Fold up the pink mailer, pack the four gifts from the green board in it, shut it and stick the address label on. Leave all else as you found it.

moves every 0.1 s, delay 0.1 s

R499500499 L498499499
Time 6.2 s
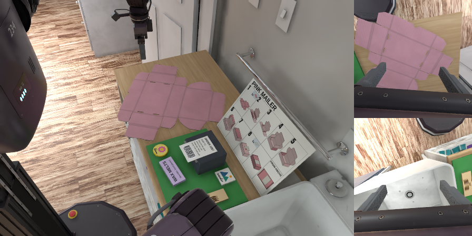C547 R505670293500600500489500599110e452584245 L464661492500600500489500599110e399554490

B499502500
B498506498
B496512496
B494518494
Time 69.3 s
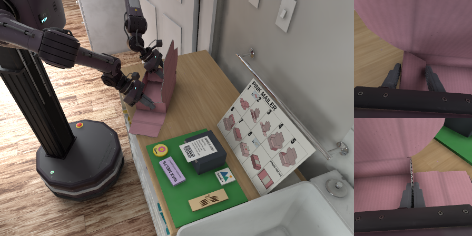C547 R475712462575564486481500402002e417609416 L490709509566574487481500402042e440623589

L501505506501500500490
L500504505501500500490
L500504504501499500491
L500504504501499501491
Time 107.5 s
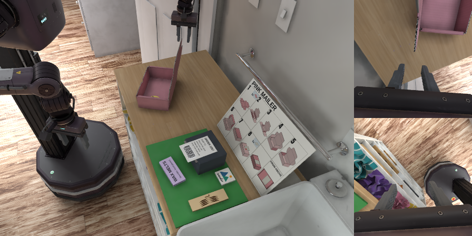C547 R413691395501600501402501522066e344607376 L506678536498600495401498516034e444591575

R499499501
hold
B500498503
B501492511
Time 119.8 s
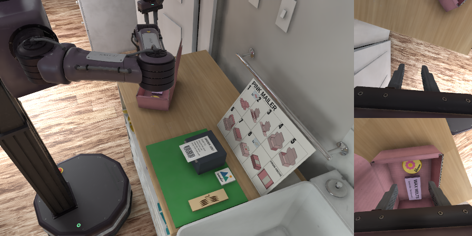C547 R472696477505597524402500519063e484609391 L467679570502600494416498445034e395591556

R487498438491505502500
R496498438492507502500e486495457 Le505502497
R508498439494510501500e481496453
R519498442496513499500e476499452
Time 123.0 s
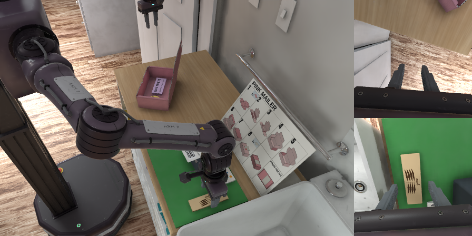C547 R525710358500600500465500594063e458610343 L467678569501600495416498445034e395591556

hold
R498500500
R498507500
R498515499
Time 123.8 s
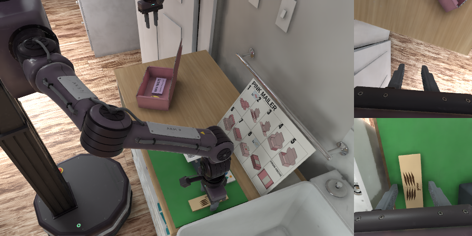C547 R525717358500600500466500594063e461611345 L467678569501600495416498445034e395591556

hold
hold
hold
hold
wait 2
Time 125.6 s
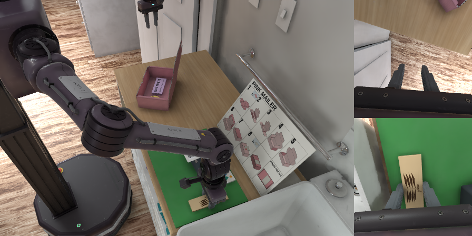C547 R525718358500600500465500594039e461611346 L467678569501600495416498445034e395591556

R498460501
R497477501
R499493500
R500499500
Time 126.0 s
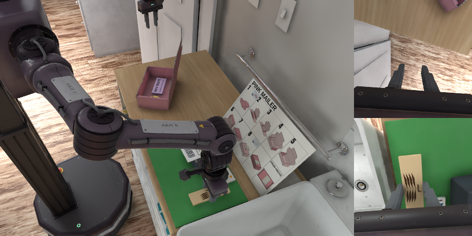C547 R525705358500600500466500594039e457609342 L467678569502600495416498445034e395591556

hold
hold
R494478506
R488460515500498499500
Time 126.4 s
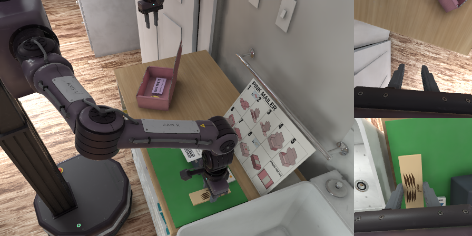C547 R525706358500600500465500594039e457609343 L468679569501600495416498446034e395591556

R478466530499492498500
R469483543499487498500
R466494549499485498500
R465498550499485497500
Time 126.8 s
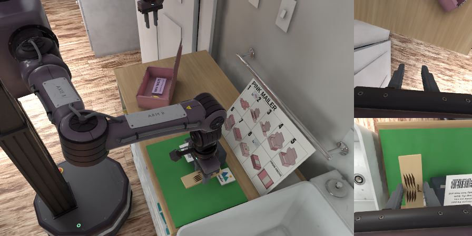C547 R517693370503600499456502590039e451608338 L467678569502600495416498445034e395591556

R465499550499484497500
R465498550499484498500
R465499550500486499500
R464500550500487500500
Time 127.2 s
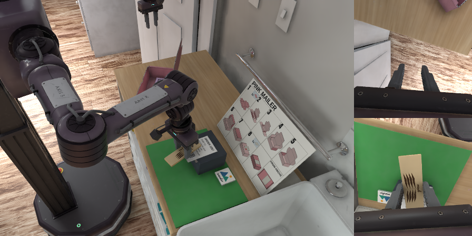C547 R502693392507600498436506576039e451608338 L467678569501600495416498446034e395591556

R465501550500488501500e528496522 Le503503498
R465501551500489502500
R465500551500490503500
R463503550500489504500
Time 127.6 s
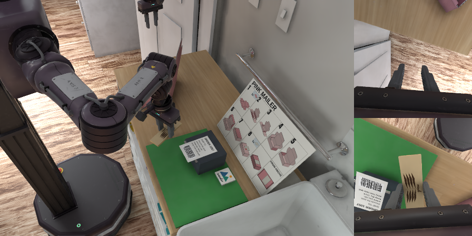C547 R488693414507600499423506563039e462607347 L467678569502600495416498446034e395592556

R464502551501489503500e534489548 Le503502498
R465502551501490502500e532481557
R471501552500489502500e528484562
R478502555500489503500e522493566
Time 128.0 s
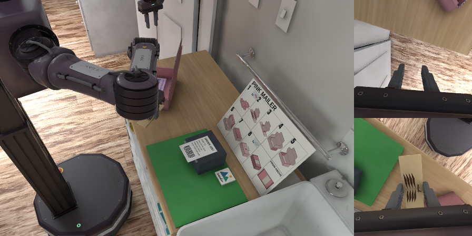C547 R472695436502600500414502550039e477602367 L467678569501600495416498445034e395592556

R489502557500490502500e516498562
R500501557501491500500e509499558
R507501557501491500500e502492559
R512500556501491500500e497488556
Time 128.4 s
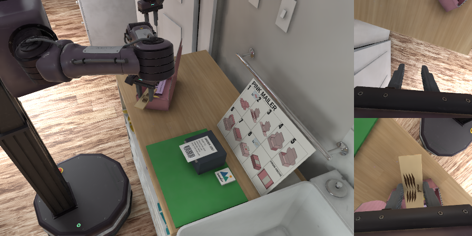C547 R467696461500600500407500536039e484600395 L467679570502600495416498445034e395592556

R514500556501492499500
R514501555501492499500
R513507551500492500500
R512514545500493500500
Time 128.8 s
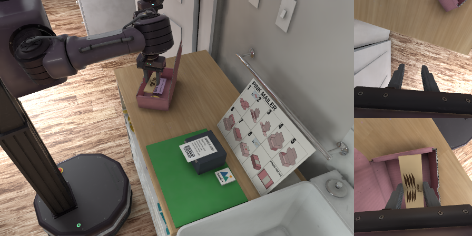C547 R473697486500600500403500524039e482598419 L467679570502600495416498445034e395592556

R507528527501496499500
R503539509
R501537499
R500527497
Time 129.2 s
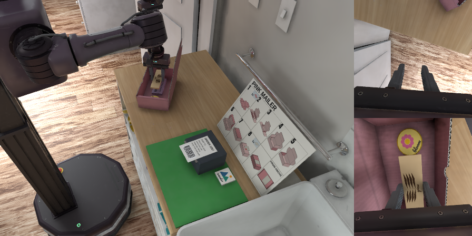C547 R477708500500600500401500517039e477606433 L467679570502600494416498445034e395592556

R499514498
R499504498500500500500
hold
hold
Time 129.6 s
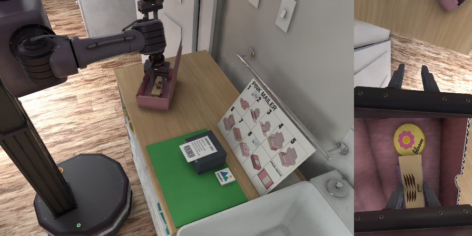C547 R477716500500600500402500517039e477610434 L467678570502600495416498446034e395592556

hold
hold
R501500497
R501500496
hold
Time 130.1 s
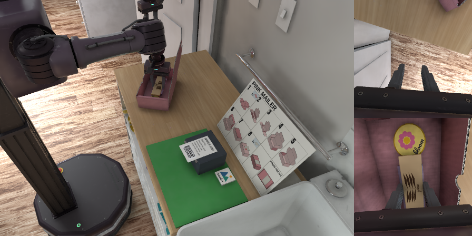C547 R477716500500600500402500517039e477610434 L467679570502600495416498445034e395592556

hold
R500500499500500500534
hold
hold
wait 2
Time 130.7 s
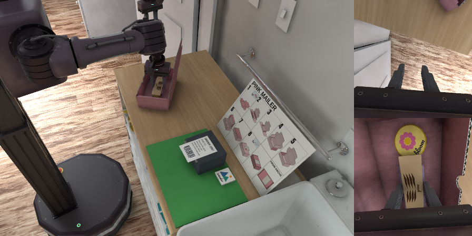C547 R477716499500600500402500517048e477611434 L467679570502600495416498446034e395592556

hold
R499498498
R499482498
R498460498
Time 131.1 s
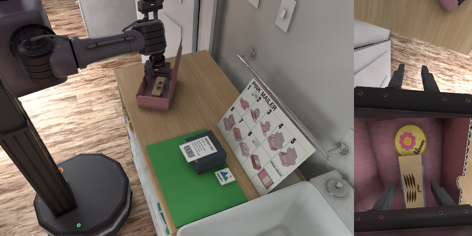C547 R477716499500600500402500517073e477611434 L467679570502600495416498446034e395592556

R494454487
R490461470e510476471
R487476453500499500500e512482459
R485489442e511491453
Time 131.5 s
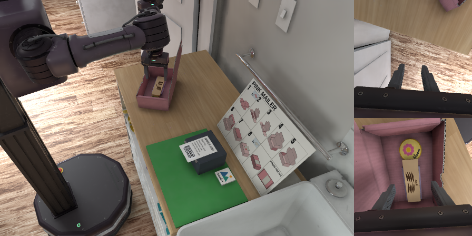C547 R475699494500600500402500517073e480601425 L467679570502600494416498445034e395592556

R484496438500499501500
R483498437
R485498437499499500500
R489498438499498500500
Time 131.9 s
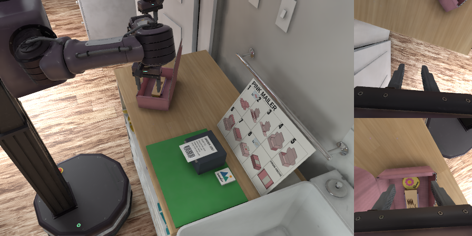C547 R468696468500600501401500516073e484598401 L467678569501600495416498446034e395592556

R500498439499496500500e490498440
R514497440499494499500e483499439
R527497445499492498500e478503441
R536497449499491497500e474506447
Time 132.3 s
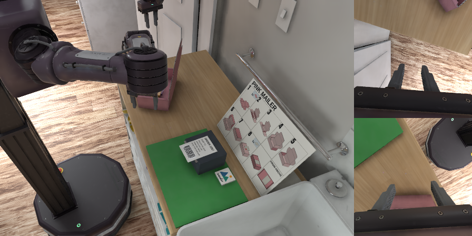C547 R469695441501600500401501510073e479598374 L467678569502600495416498446034e395591556

R541497452498491497500e474508455
R542497452498491497500e474510463
R543497454498491497500e477510470
R544497455499491497500e480510479
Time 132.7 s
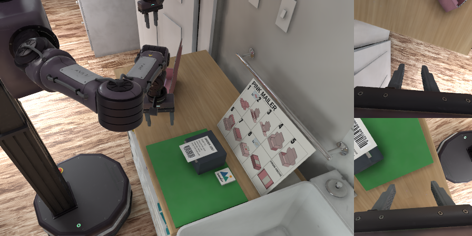C547 R486694419505600499400505496073e466602352 L467678569501600495416498446034e395592556

R546498457499491498500e486506486
R548498460499491499500e494503494
R550498462499491500500e503498503
R551499464499491500500
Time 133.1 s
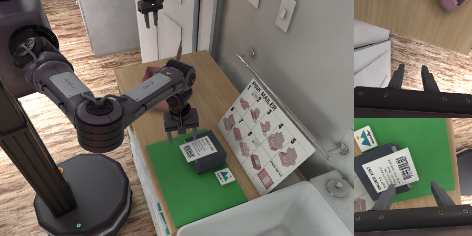C547 R506693400507600499402507483073e459605344 L467678569501600495416498445034e395592556

R551499466499491500500
R552499467499491501500
R547506472499492501500
R539517479500493501500
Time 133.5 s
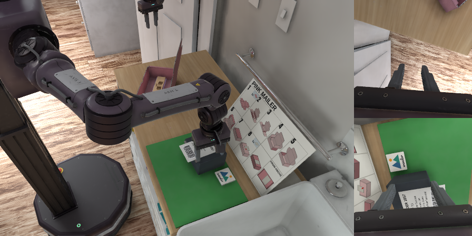C547 R529693384505600499405505470073e464603349 L467678569501600495416498445034e395592556

R525530490500495502500
R511540502500498503500e522519533
R502532506500500502500e515519523
R499514504e507510511
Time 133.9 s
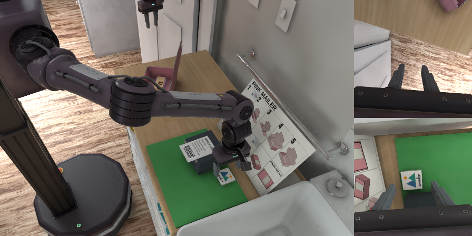C547 R542706378501600500407501463073e474606362 L467678569501600495416498445034e395592556

R498501502
hold
R498498501500500500500
hold
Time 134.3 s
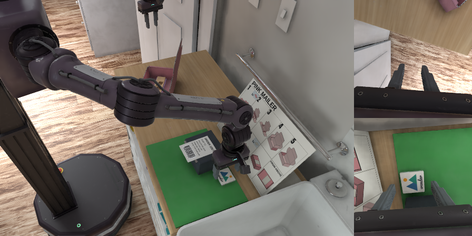C547 R542710379500600500407500463073e475608363 L467678569502600495416498445034e395591556

R499502501
R498510501500499500500
R498516502
R498516502
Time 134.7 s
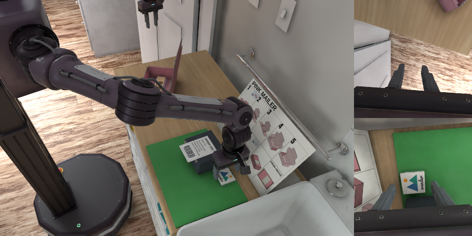C547 R542712380500600500407500463073e475609364 L467678569501600495416498446034e395592556

R499512501
R498506500
hold
hold
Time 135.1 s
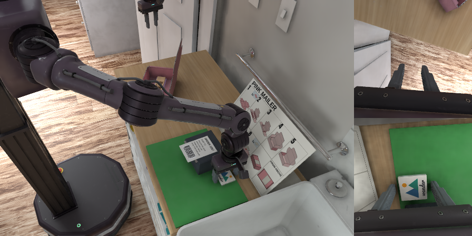C547 R542718380500600500407500462073e476612366 L467678569501600495416498445034e395592556

hold
R499499500500500500460
R499499500500500500460
R498499500500500500460
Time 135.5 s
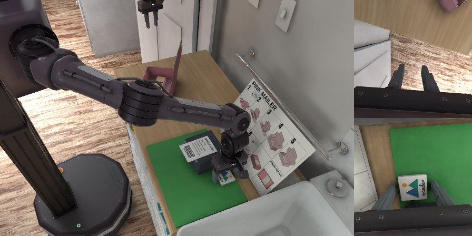C547 R542718380500600500407500462073e476612367 L467678569501600495416498445034e395592556

hold
hold
R498499500500500500460
R498499500500500499490
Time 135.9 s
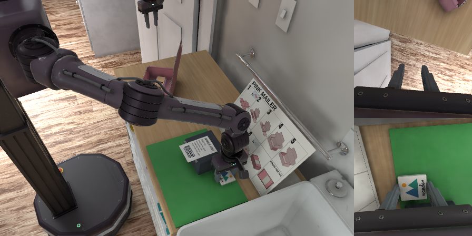C547 R542718380499600500407500462054e477612367 L467678569501600495416498445034e395592556

R498499500500500500490
R498492500500500500490
R499471500
R499458501
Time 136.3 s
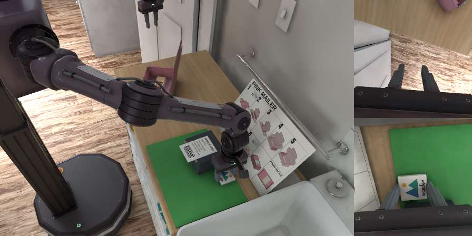C547 R542715380500600500407500462054e476612366 L468679569501600495416498445034e395592556

R498471501
hold
hold
hold
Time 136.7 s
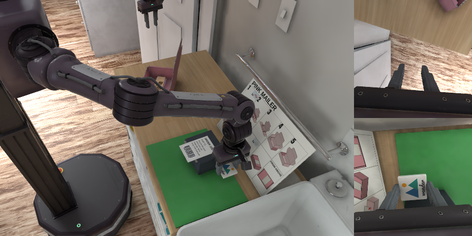C547 R542706380500600500407500462054e475607363 L467678569502600495416498445034e395592556

R498499500
hold
hold
hold
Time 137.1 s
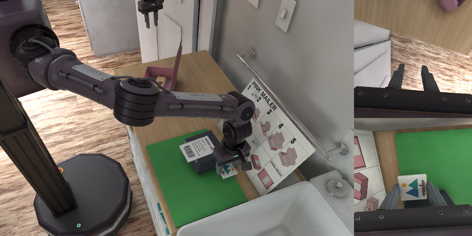C547 R542706380500600500407500462054e474607363 L467678569501600495416498445034e395592556

hold
hold
hold
R498498501
R497497502
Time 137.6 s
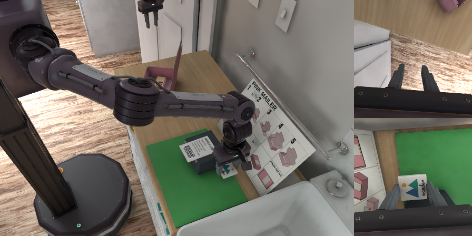C547 R542706380500600500407500462054e475607363 L467678569501600495416498446034e395592556

R497498502
hold
hold
hold
R494476498500491500500
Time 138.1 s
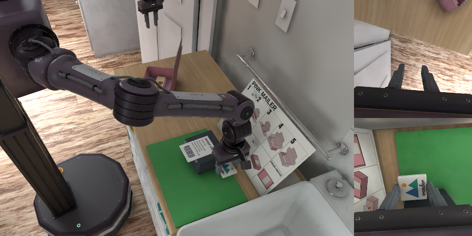C547 R541706381500600500407500462054e474607362 L467678569501600495416498445034e395592556

R487457499500481500500
R471465507499469499500
R455484517498460498500
R448494523497456498500
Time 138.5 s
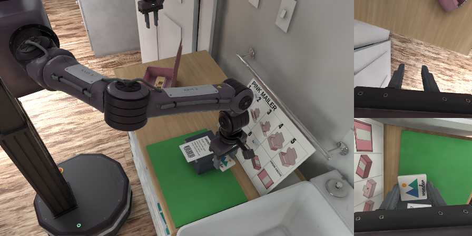C547 R536694382501600500421500439054e469603355 L467678569501600495416498446034e395591556

R447497526497455499500
R447498527498455499500
R447498528498455499500
R448499529498455499500
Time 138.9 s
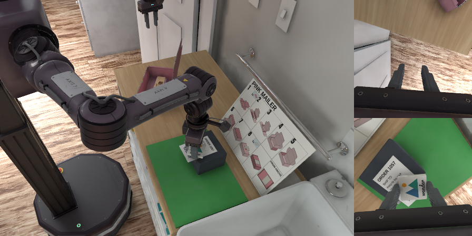C547 R513692392505600497478498403054e459606344 L467678569501600495416498446034e395592556

R449499532498455499500
R450500536499457501500
R451501540499459503500e517491515 Le503502498
R452502543499460504500e527487526
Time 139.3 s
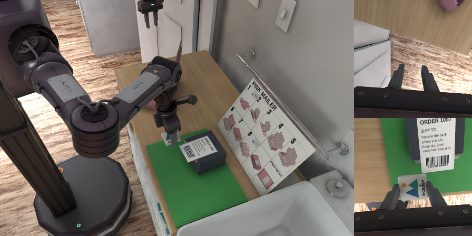C547 R491692406508600498544495410054e457607342 L467678569501600495416498445034e395592556

R454501545499460504500e533484536
R455503547499460504500e537483548
R460503550500462504500e537483558
R472502554500471503500
